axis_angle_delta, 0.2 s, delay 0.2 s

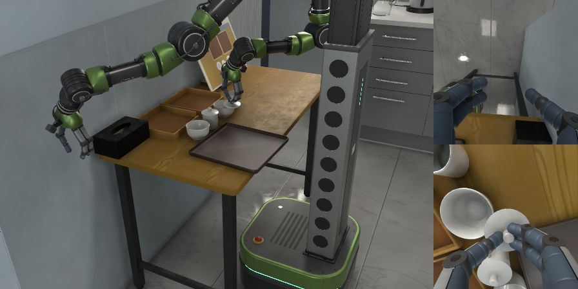R 341 6 103, -1 1 -100, -97 25 1, 5, tips 0 -11 145, 12 11 146, -12 12 147. L 520 713 171, -2 -4 -100, 100 -1 -2, 52, tips 0 36 145, 12 -33 146, -12 -33 146. Base. Camera -438 1542 826, 43 -77 -48, -88 -47 -3

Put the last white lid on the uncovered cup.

right position: 4.0 -10.0 0.9; rotation: -0.71 -0.70 -0.09 0.4; gripper: 0.0; thumb: 0.0 0.8 -0.3; index: 0.0 -0.6 -0.2; middle: 0.0 -0.7 -0.2
left position: 0.0 0.0 0.0; gripper: 5.2; thumb: 0.0 0.0 0.0; index: 0.0 0.0 0.0; middle: 0.0 0.0 0.0
base: 0.0 0.0 0.0
